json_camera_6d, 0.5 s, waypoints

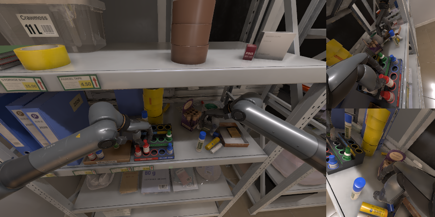R 212 97 605, -16 85 50, -48 -51 71, 35, tips 17 22 123, 26 73 125, 6 72 125, -13 40 66. L -78 140 528, 8 81 59, -73 45 -52, 7, tips 17 -34 123, 25 -60 125, 6 -56 125, -14 -43 56. Base. Camera 1534, 0 -81 -58
{"right": {"position": [0.212, 0.097, 0.605], "rotation": [-0.861, 0.131, -0.492, -0.485, -0.507, 0.713], "gripper": 0.035, "thumb": [0.017, 0.022, 0.123], "index": [0.026, 0.073, 0.125], "middle": [0.006, 0.072, 0.125], "ring": [-0.013, 0.040, 0.066]}, "left": {"position": [-0.078, 0.140, 0.528], "rotation": [0.678, 0.388, -0.624, -0.731, 0.446, -0.517], "gripper": 0.007, "thumb": [0.017, -0.034, 0.123], "index": [0.025, -0.060, 0.125], "middle": [0.006, -0.056, 0.125], "ring": [-0.014, -0.043, 0.056]}, "base": [0.000, 0.000, 0.000]}

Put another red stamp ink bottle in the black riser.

{"right": {"position": [0.213, 0.097, 0.606], "rotation": [-0.864, 0.133, -0.486, -0.482, -0.503, 0.717], "gripper": 0.035, "thumb": [0.017, 0.022, 0.123], "index": [0.026, 0.073, 0.125], "middle": [0.006, 0.072, 0.125], "ring": [-0.013, 0.041, 0.066]}, "left": {"position": [-0.080, 0.147, 0.536], "rotation": [0.678, 0.390, -0.623, -0.731, 0.449, -0.514], "gripper": 0.000, "thumb": [0.019, -0.050, 0.118], "index": [0.024, -0.052, 0.122], "middle": [0.006, -0.049, 0.121], "ring": [-0.013, -0.043, 0.056]}, "base": [-0.001, 0.000, 0.000]}
